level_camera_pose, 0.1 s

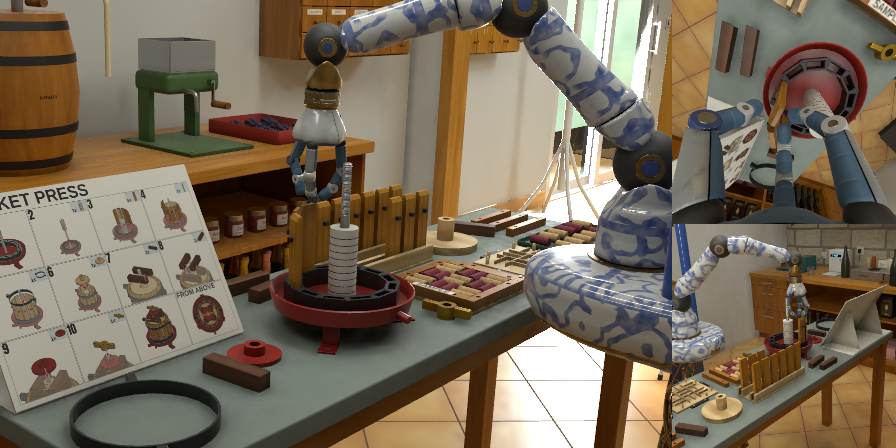R -22 351 1551, -4 100 3, 71 5 -71, 25, tips 0 -35 146, 12 7 147, -11 7 147. Base. Camera 572, 1 25 97, 100 -4 0
R495588638496600503571505429025t500500500i500500500m500500500 B500500500

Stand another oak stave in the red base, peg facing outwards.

R499584643497600503551504414025
